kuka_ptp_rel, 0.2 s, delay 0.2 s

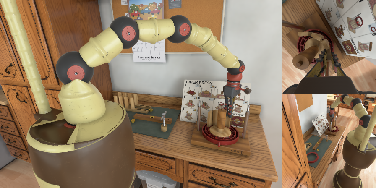R joints 36 62 20 46 1 52 -106, 663 -463 149, 0 1 -100, 93 -37 0, 11. Torso joints 415. Base. Camera -343 -541 699, 76 52 -39, 53 -84 -9

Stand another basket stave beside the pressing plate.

PTP_REL {A1 0.00, A2 -0.05, A3 0.03, A4 0.04, A5 0.00, A6 -0.03, A7 0.00}
GRIP(22.3)
